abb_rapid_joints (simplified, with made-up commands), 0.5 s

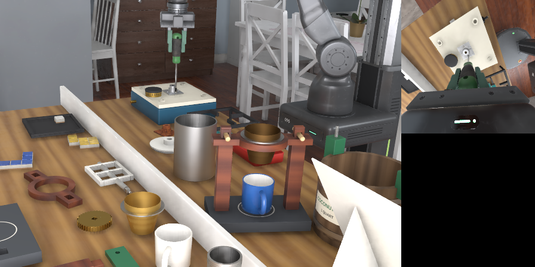R joints 36 35 78 0 68 -103, 443 -356 1010, 0 0 -100, -92 39 0, 33. Torso joints 453. Base. Camera 1314 1323 1403, -47 -81 -34, -87 49 4
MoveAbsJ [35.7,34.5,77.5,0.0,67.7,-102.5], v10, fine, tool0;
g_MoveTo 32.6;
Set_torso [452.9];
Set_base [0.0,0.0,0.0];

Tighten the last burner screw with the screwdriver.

MoveAbsJ [35.8,34.5,78.0,-0.1,67.3,-35.8], v10, fine, tool0;
g_MoveTo 0.4;
